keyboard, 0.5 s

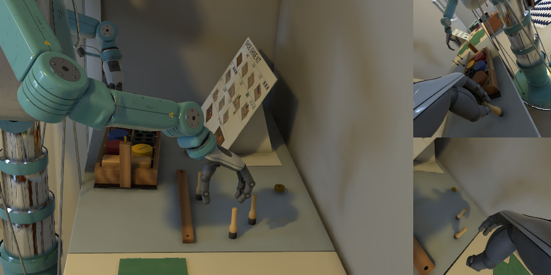R 71 667 1159, 0 100 0, 96 0 27, 59, tips 15 9 124, 24 83 125, 7 84 125. L -253 714 1781, 0 100 0, -42 0 91, 3, tips 16 -37 124, 24 -54 125, 7 -56 126. Base. Camera 800, 2 41 91, 100 -5 0

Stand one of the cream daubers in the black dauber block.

R> x1 L> d31 r78 s62 k1 l1 x3 index -1 2 0 middle -1 0 -1
